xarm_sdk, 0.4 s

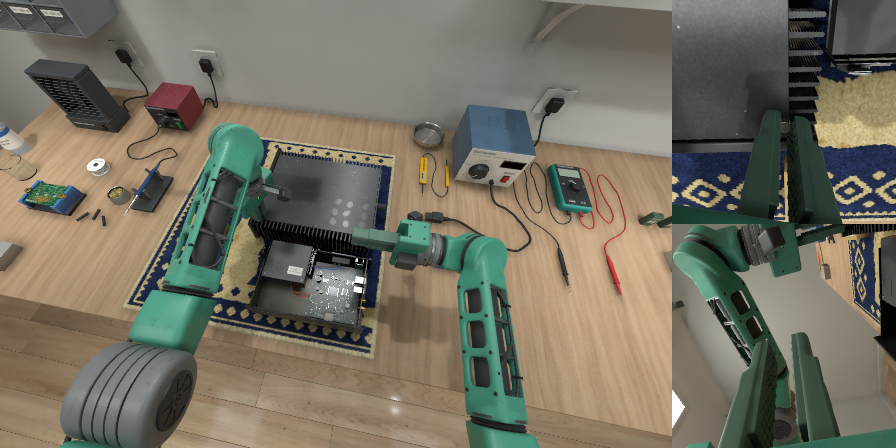R 513 28 216, 2 100 0, 0 0 -100, 14. L 588 267 92, -1 6 -100, -96 28 2, 8. Base. Head 10 60. Camera 266 12 688, 49 9 -87, 18 -98 0
right.set_servo_cartesian([513.2, 27.6, 215.6, -90.2, 0.0, -1.0])
right.set_gripper_position(114)
left.set_servo_cartesian([588.3, 266.6, 91.6, 178.6, 3.2, -106.4])
left.set_gripper_position(66)
base.move(0.0, 0.0, 0.0)
head.move(10.1, 60.1)

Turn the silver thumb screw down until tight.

right.set_servo_cartesian([513.1, 27.5, 215.6, -90.2, 0.0, -1.1])
left.set_servo_cartesian([588.1, 267.5, 91.6, 176.2, 1.0, -163.5])
left.set_gripper_position(2)
